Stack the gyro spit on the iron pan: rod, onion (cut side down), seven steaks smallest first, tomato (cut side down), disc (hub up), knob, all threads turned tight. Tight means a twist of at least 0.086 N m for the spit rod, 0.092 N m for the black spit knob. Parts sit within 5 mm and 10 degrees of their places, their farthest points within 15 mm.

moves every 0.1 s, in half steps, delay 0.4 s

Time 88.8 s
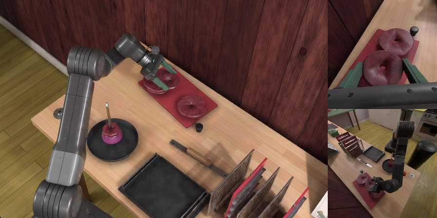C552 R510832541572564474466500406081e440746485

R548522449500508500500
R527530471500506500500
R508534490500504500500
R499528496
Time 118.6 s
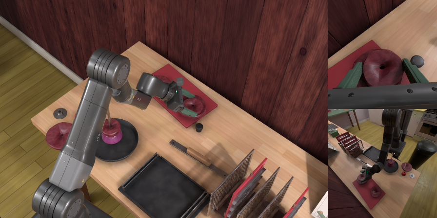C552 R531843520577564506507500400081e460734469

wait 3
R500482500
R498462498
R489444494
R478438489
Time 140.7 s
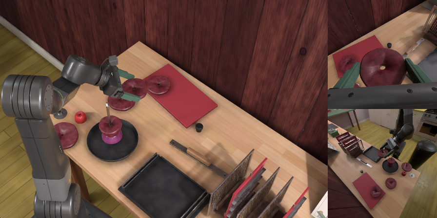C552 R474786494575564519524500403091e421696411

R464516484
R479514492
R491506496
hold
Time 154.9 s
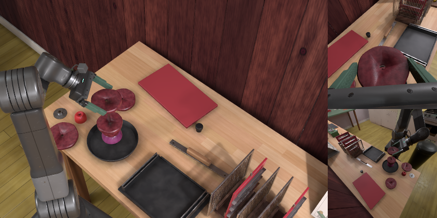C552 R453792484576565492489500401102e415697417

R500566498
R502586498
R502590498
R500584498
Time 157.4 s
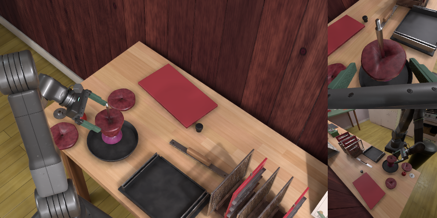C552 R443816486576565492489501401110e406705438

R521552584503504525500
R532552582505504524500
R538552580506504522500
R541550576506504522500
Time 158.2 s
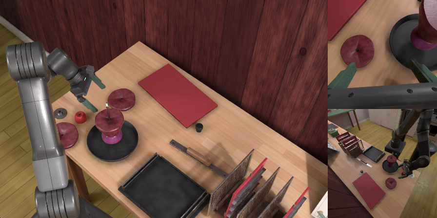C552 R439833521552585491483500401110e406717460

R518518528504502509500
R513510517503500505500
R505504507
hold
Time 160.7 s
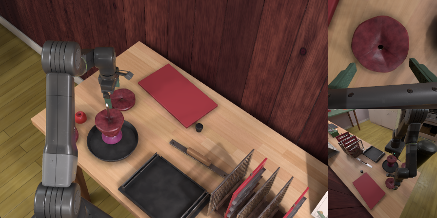C552 R448852538502600500481500402110e426730475

hold
R500498498
R500498498502500500473
hold
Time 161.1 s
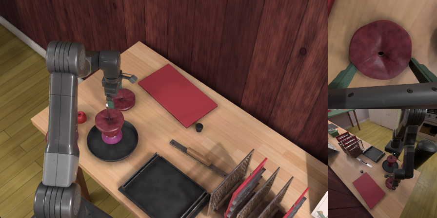C552 R450856538500600500481500402110e428731476

R501498496500500500500
hold
hold
R500498498
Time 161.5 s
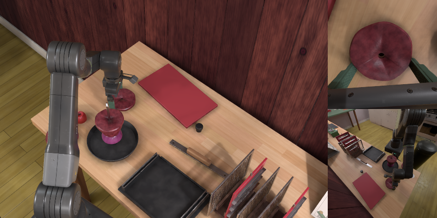C552 R451856538500600500481500402110e428731476

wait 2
R500480498
R501460496
R500444492
R499434487
R498426481
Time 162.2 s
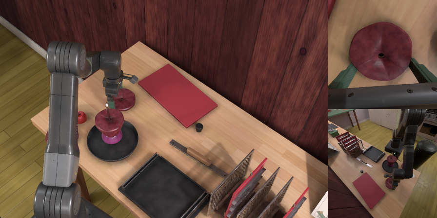C552 R451855538500600500481500402109e428731476

R498418473500502500500
R497410465500504500500
R497404458
R497400458500502500500
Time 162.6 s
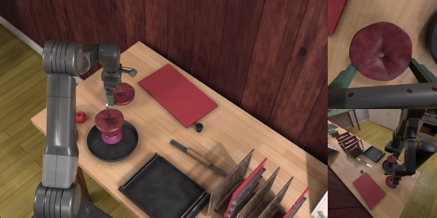C552 R450843536500600500481500402109e428725470

R497400458500504500500
R496402460
R497402458498502500500
R495404454498502500500
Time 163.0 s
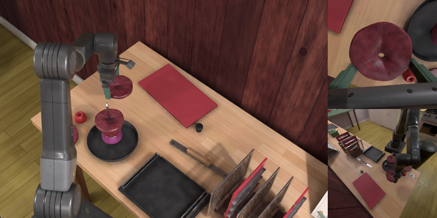C552 R450823529500600501479501402109e426714457

R495410448500504500500
R493428429500504500500
R492450412500504500500
R492476404
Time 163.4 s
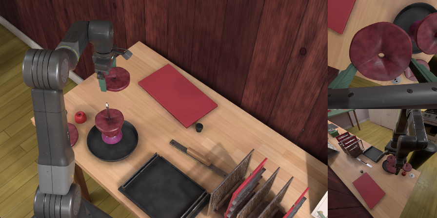C552 R449801520500600500477500403109e425705441

R491498406498502500500
R492512421498502500500
R493516439500502500500
R496514460
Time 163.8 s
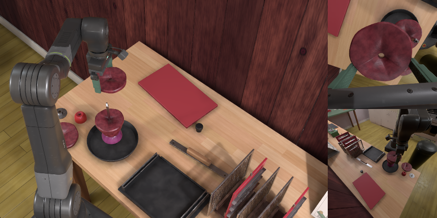C552 R447788504500600501474501403109e423698422

R497510475
R499506487
hold
hold
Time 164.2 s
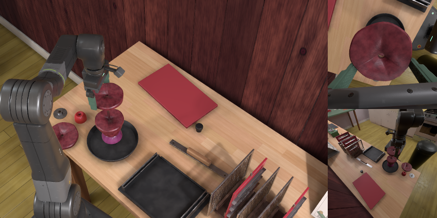C552 R445790488500600501472501404109e421696407

hold
hold
R500500500
R500500502
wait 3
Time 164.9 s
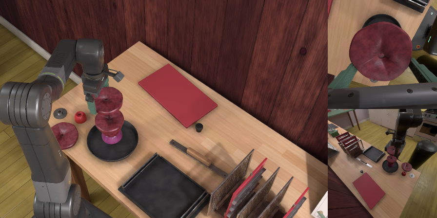C552 R445792486500600500472500404109e421695404

R500500498
R500504498
R500508498
R500508500
R500508500
R500508498
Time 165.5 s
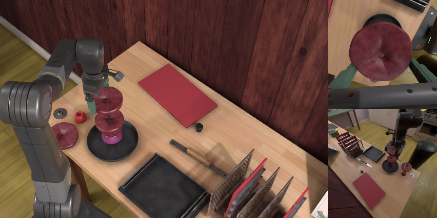C552 R445792486500600500472500404109e421695405

R500508498
R500508498
R500508498
R500508498
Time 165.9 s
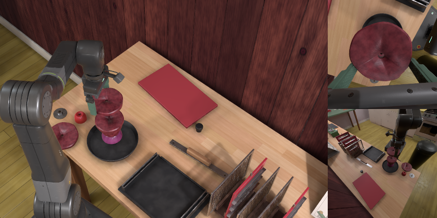C552 R445794486500600500472500404109e421696406

R500508500
R500508500
R500498498
hold
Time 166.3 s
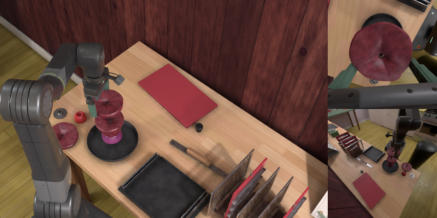C552 R445796486500600500472500404109e421696407

hold
hold
hold
hold
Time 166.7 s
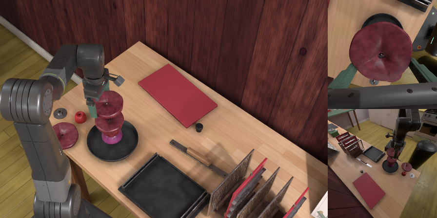C552 R445797486500600500472500404109e421696407

R500498498500500500510
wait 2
R498490500
R496474499500500500460
R498466498497500493460
R507472497496500483460
R515484495491500474460
R520490494490500469500
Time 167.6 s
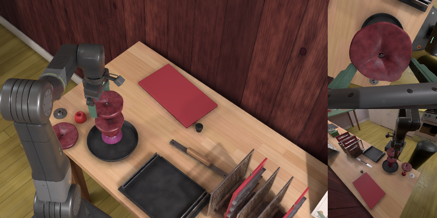C552 R445796486500600500472500404110e421696407

R522494494491500467500
R524496493491500467500
R522496494492500470500
R517498496493500474500
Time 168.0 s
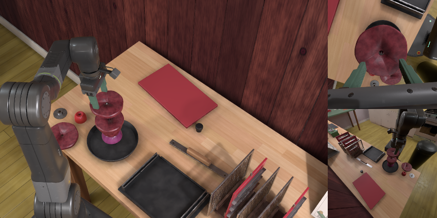C552 R446791485512599497473500404057e420695405

R511504494494500480500
R509510496497500487500
R507514497499500494500
R502518498
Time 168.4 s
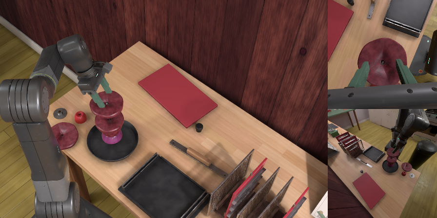C552 R451789485535593490473500404055e419696408

R500524498
R500530498
R500546498
R500566498
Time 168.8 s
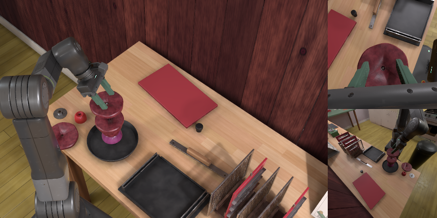C552 R453791484545588487473500404055e419696411

R500574498
R500572498
R500564498
R500552498
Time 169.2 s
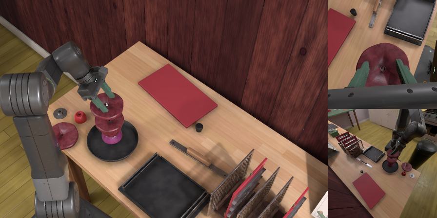C552 R453796484546588488473501404055e419696414

R500544498
R503538497
R503528497
R500520498
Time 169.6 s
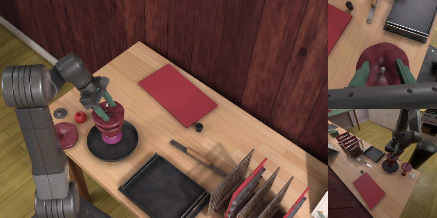C552 R453809484546588488473501404055e418698422

hold
hold
R500510498
R498500498
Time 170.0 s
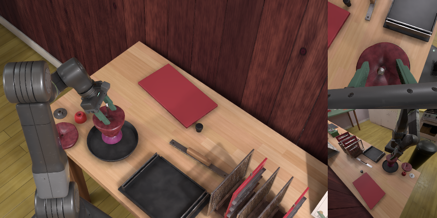C552 R453813484546588488473501404055e418699425

R487486501
R470474506500502500482
R445466507503502495500
R425468505507500487500
R419486495512500480500
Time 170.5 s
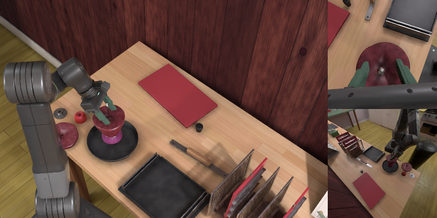C552 R453813484545588487473500404055e418699425

R423510486520500476500
R428522483524500474500
R434526484526498475500
R439530487529498478500
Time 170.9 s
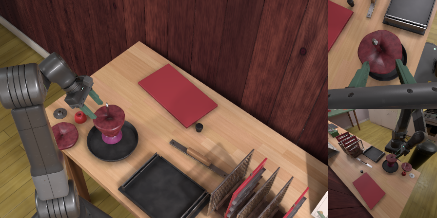C552 R439806485552585491472506404042e414698421

R443532488530496482500
R447534489532494484500
R449536489534494487500
R451538492535494491500
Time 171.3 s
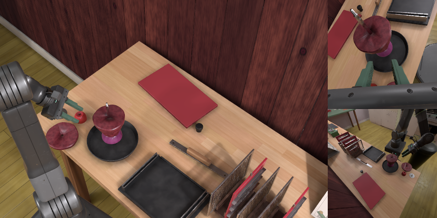C552 R423811482568573506477529407037e406699421

R452538494534492493500
R455538492534490495500
R457538493535490497500
R459538493535490501500
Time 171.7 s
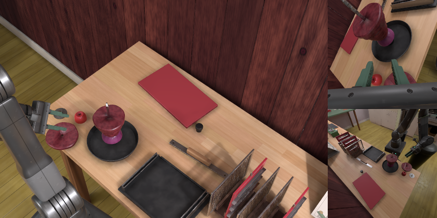C552 R411819480575560526486554417037e392703426

R459538493534488503500
R460536496534488503500
R464534496530488504500
R470528496525488505500
